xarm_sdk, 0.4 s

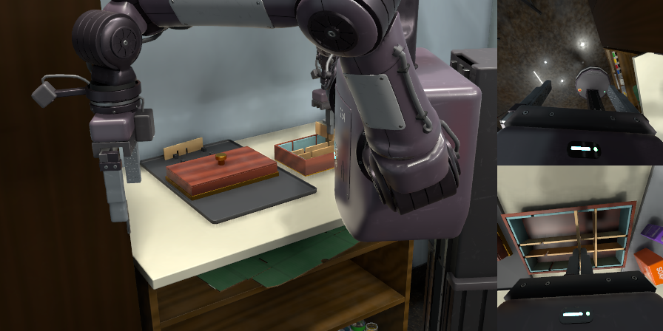R 51 -671 88, 0 0 -100, -86 -51 0, 3. L 464 227 330, 0 0 -100, 0 -100 0, 110. Base. Camera 299 992 682, 0 -92 -39, -100 2 -4
right.set_servo_cartesian([50.8, -670.8, 88.0, -180.0, 0.2, -59.7])
right.set_gripper_position(21)
left.set_servo_cartesian([463.5, 227.3, 330.3, -179.9, 0.1, 0.0])
left.set_gripper_position(850)
base.move(0.0, 0.0, 0.0)

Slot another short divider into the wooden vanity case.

right.set_servo_cartesian([50.6, -669.7, 72.6, -180.0, 0.2, -59.7])
right.set_gripper_position(5)
left.set_servo_cartesian([463.5, 227.2, 330.3, -180.0, 0.0, 0.0])
base.move(-0.3, 0.1, 0.0)
